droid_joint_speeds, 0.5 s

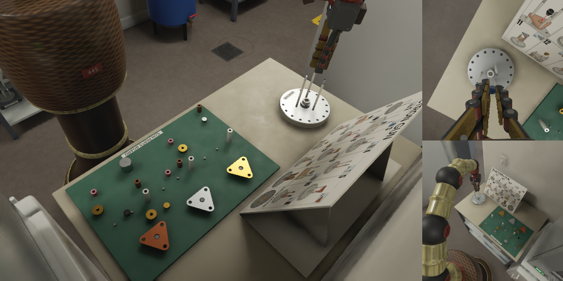R joints -34 49 21 55 0 56 -1, 658 424 178, -2 -1 -100, 57 -82 0, 9. Torso joints 411. Base. Camera 935 -236 666, -45 44 -78, 68 73 2

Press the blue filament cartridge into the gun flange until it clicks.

[0.00, 0.04, 0.01, -0.02, 0.00, -0.02, 0.00, 1.00, 0.000, 0.000, 0.000, 0.000]
